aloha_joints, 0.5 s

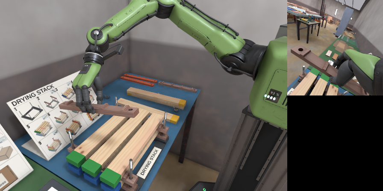R joints -32 129 85 39 122, 550 -376 300, -2 22 -98, 91 41 7, 26, tips 15 25 124, 24 66 126, 6 67 125, -10 43 56. Torso joints 685. Base. Camera 735 72 609, -57 -65 -50, -76 65 3
[-0.553, 2.259, 1.476, 0.672, 2.127, 0.27, 0.015, 0.025, 0.124, 0.024, 0.066, 0.126, 0.006, 0.067, 0.125, -0.010, 0.043, 0.056, 0.685, 0.000, 0.000, 0.000]

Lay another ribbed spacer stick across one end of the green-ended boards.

[-0.557, 2.258, 1.468, 0.677, 2.125, 0.12, 0.018, 0.045, 0.118, 0.023, 0.055, 0.123, 0.006, 0.058, 0.122, -0.010, 0.043, 0.056, 0.685, 0.000, 0.000, 0.068]
